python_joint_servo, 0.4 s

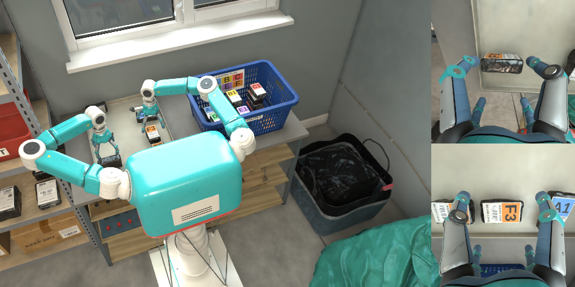R joints 105 21 -90 65 -70 75 -72, 520 21 114, 1 10 -100, 70 -71 -6, 126, tips 0 -73 123, 73 0 123, 0 73 123, -73 0 123. L joints 88 76 -72 123 -79 87 24, 393 266 146, 0 1 -100, 73 -68 0, 100, tips 0 56 123, 57 0 123, 0 -57 123, -57 0 123. Torso joints 336. Base. Camera -848 212 1447, 62 -25 -75, -37 -93 0
right.servo_j([1.838, 0.361, -1.573, 1.139, -1.227, 1.303, -1.257])
right.gripper.move(0.126)
right.move_thumb(0.000, -0.073, 0.123)
right.move_index(0.073, 0.000, 0.123)
right.move_middle(0.000, 0.073, 0.123)
right.move_ring(-0.073, 0.000, 0.123)
left.servo_j([1.532, 1.321, -1.258, 2.148, -1.383, 1.516, 0.410])
left.gripper.move(0.100)
left.move_thumb(0.000, 0.056, 0.123)
left.move_index(0.057, 0.000, 0.123)
left.move_middle(0.000, -0.057, 0.123)
left.move_ring(-0.057, 0.000, 0.123)
torso.move(0.336)
base.move(0.000, 0.000, 0.000)

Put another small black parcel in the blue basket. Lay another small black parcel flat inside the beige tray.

right.servo_j([1.813, 0.357, -1.582, 1.146, -1.239, 1.276, -1.243])
right.move_thumb(0.000, -0.074, 0.123)
left.servo_j([1.500, 1.313, -1.271, 2.155, -1.419, 1.492, 0.407])
left.move_thumb(0.000, 0.057, 0.123)
left.move_ring(-0.057, 0.000, 0.122)
